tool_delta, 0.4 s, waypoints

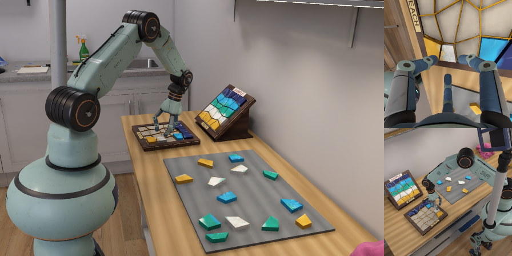R -114 580 1469, -30 95 -11, 94 27 -23, 46, tips 0 -31 147, 27 15 147, -27 15 147. Base. Camera 654, 1 36 93, 100 -1 0

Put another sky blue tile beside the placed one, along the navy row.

R458650462486510495509t500495500i504502500m496502500 B500500500
